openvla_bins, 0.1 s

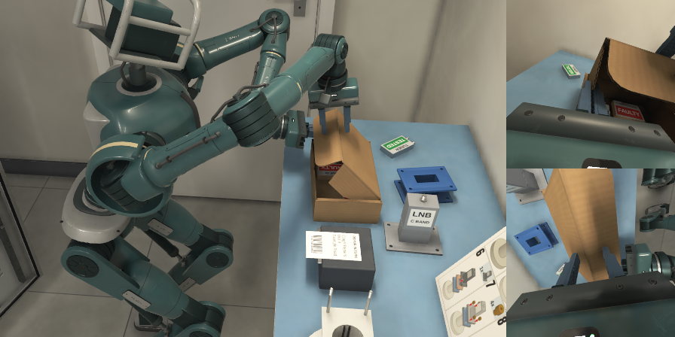R 197 -98 1287, 15 76 63, -99 8 14, 43. L 204 -91 1407, 99 13 9, -1 61 -79, 2. Base. Camera 935, 1 -77 -64

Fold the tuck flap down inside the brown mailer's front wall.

131 130 130 128 128 128 98 128 128 128 128 128 128 7 128 128 128
